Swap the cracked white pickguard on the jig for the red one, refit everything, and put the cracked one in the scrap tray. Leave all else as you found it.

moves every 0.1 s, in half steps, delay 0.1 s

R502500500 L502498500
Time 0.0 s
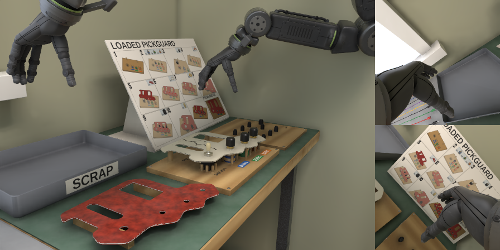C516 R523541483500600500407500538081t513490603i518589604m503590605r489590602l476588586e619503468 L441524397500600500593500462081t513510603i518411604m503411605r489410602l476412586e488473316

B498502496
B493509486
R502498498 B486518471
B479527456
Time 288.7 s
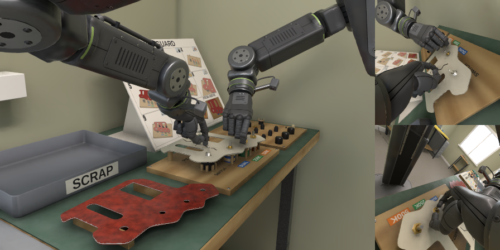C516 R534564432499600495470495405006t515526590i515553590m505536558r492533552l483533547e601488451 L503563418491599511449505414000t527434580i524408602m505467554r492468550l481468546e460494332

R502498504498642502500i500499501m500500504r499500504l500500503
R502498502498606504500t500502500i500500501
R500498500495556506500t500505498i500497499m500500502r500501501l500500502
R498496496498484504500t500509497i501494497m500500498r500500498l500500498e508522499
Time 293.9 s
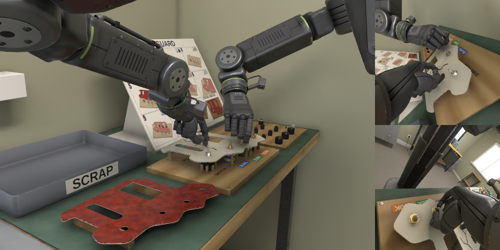C516 R533564432500600493508493401004t515528590i515552590m506537557r492534552l482533547e594490449 L503563418491599511449505414000t527434580i525408602m505467554r492468550l481468546e460494333

R502498502502618500500t500499500
R504496500500638500500e616472524
R504498502500646502500
R502498502500642502500i500499501m500500505r499500504l500500503e563424515 Li500520503
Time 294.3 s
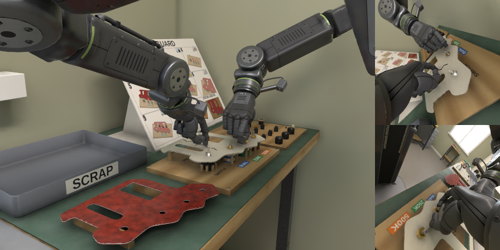C516 R534564432498600495461495408006t515526590i515553590m506537557r492534552l482533547e606488452 L503563418491599511449505414000t527434580i524408602m505467554r492468550l481468546e460494332

R502498502498606504500t500502500i500500501
R500496500498556504500t500505499i500496499m500500502r500500501l500500501
R498496498496484502500t501509497i501493497m500500497r500500497l501500498e506520499 Li500520504
R498496496498422500500t501509496i501493496m500500497r500500497 Li500519504
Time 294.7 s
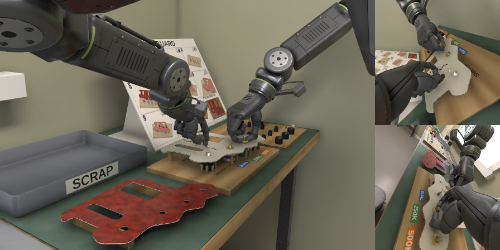C516 R534564433495600497415494448004t515528590i515552591m506537561r492534555l482533549e613478454 L503563418491599511449505414000t527434580i524408601m505467554r492468550l481468546e460494333

R498498496498380500500t501509496i501494497m500500497r500500498l501500498e449568489
R498500498498360502500m500500497r500500498l500500498 Li500520505
R498500496496354502500i501493497r500500498
R498500496496360500500t500506498i501494498e377522467
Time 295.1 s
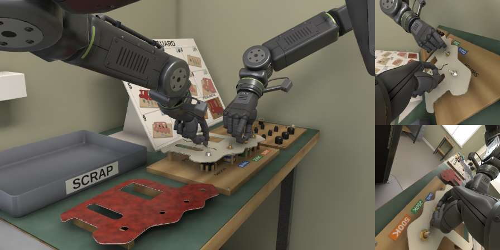C516 R534564433498600496449495414002t515530589i515551590m506537557r492534552l483533547e608486452 L503563418491599511449505414000t527434580i524408601m505467554r492468550l481468546e460494332

R500500496496396500500t500502499i500498499m500500501r500500501l501500500 Li500521505
R500500498498446498500t500499500i500501500l500500501
R500500498500518500500t500498500e510492505
R500500500502578500500i500502500m500500501l500500501
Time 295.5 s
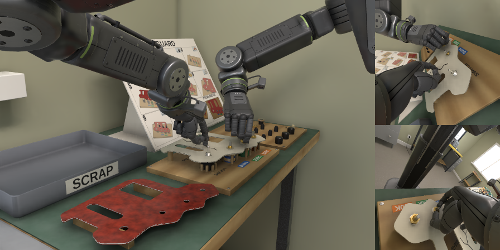C516 R534564432501600493508493401004t515528590i515552591m506537557r492534552l482533547e594489449 L503563418491599511449505414000t527434580i525407602m505467554r492468550l481468546e460494333

R502498502502620500500e602474529
R504498502500638500500
R504498502500646502500 Li499522504
R502498502500642502500i500498501m499500505r500500504l500500503e569432513
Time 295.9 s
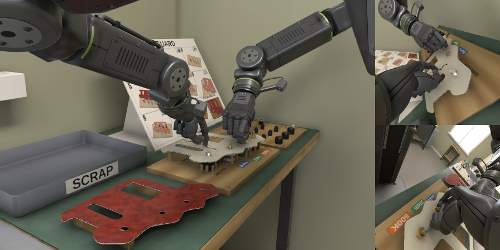C516 R534565433498600496452495412006t514527590i515554591m506537558r492534552l482533547e605486452 L503563418491599511449505414000t527434580i524408602m505467554r492468550l481468546e460494332

R502498500498606504500t501502500i500500501
R500496500495556506500t501505499i501496499m500500502r500500501l500500501
R498496496498484504500t501509497i501493497m500500497r500500497l501500498e508522499
R498496496498422500500t501509496i501493496m500500497r500500497e483554494 Li500520504
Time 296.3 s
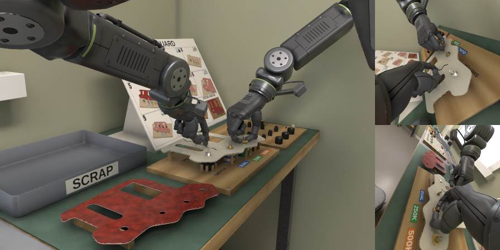C516 R534564433495600497415494448003t515528590i515552591m505537561r492534555l482533549e613478454 L503563418491599511449505414000t527434580i524408602m505467554r492468550l481468546e461494333

R496498496500380500500t501509496i501493497m500500497r500500498l501500498
R496498498498360500500m500500497r500500498l500500498e411554483
R496500496496354500500r500500498
R498500496496360500500t501506498i501495498e375526469
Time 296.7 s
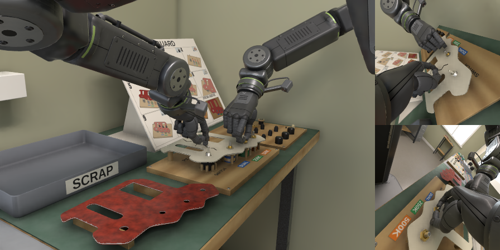C516 R534564433498600495457495410001t515530590i515552591m505537557r492533551l482533546e608486452 L503563418491599511449505414000t527434580i524408602m505467554r492468550l481468546e460494333

R500500496496396500500t500502499i500498499m500500501r500500501
R500500496498446500500t500499500i500501500l500500501
R500500498500516500500t500499500
R500500500502576500500t500498500i500502500m500500501e566490519
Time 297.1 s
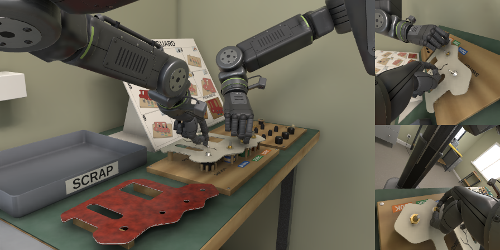C516 R534564432500600493507493401004t515528590i515552591m505536557r492533552l482533546e594489449 L503563418492599511449506414000t527434580i524408602m505467554r492468550l481468546e460494333

R502498500502618500500
R502496500500638500500e616470524
R504498502500646502500e605456519
R502500502498642502500i500498500m500500504r500500503l500500503e563426515
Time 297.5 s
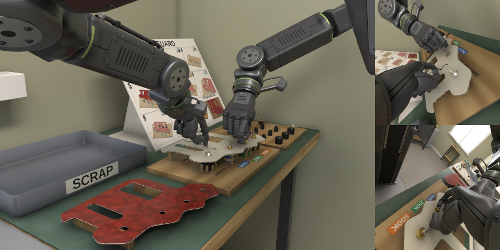C516 R534564432498600496452495412006t515526590i515554591m505536558r492533552l482533547e605487452 L503563418491599511449505414000t527434580i524408602m505467554r492468550l481468546e460494332

R502498502498606504500t500502500i500499500
R500496500498556504500t500506498i500496498m500500502r500501501l500500501
R500496498498484502500t501509496i501494497m500500498r500500498l501500498 Li500520504
R498496496498422500500t501509496i501493497e489564493
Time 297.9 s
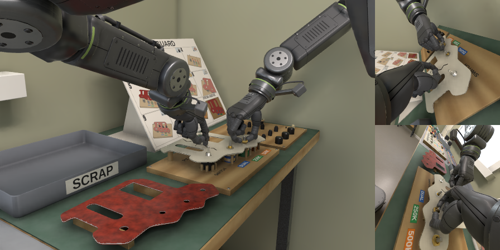C516 R534564433495600497415494448003t515528590i515552590m505536561r492534554l482533549e613478454 L503563418491599511449505414000t527434580i524408602m505467554r492468550l481468546e460495332

R498498498498380500500t501509496m500500497r500500498
R498500498498360500500m500500497r500500498l500500498e415560481
R498502498496354502500i501494498r500500498
R498502496496360500500t501506497i501495498e373518469
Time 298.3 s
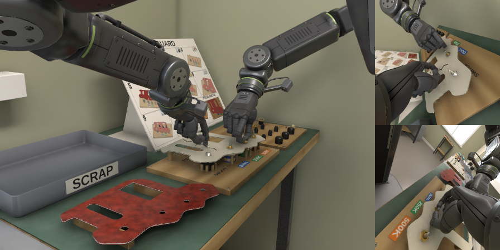C516 R534564433498600496457495410002t515529590i515551590m505536557r492533551l482533546e609487452 L503563418491599511449505414000t527434580i524408602m505467554r492468550l481468546e460494333

R500502496496396500500t500502499i500498499m500500501r500500501l500500501
R500502498t500499500i500501500
Rt500499500
R502500500500490500500t500498500i500502500
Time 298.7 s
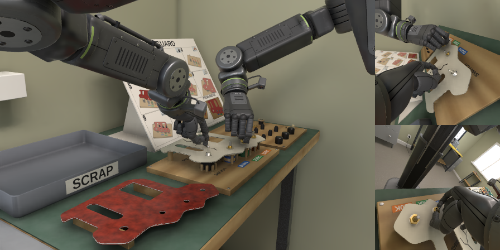C516 R534564432501600493507493400003t515528590i515551590m505536557r492533552l482533547e593489449 L503563418491599511449505414000t527434580i524408602m505467554r492468550l481468546e460494333

R502500500t500498500i500503500
Rt500497501
Rt500498500
Rt499498500i499501501m500500502r500500501l500500501
R500500500500508500500t499500500i499502502m500500505r499500504l500500503
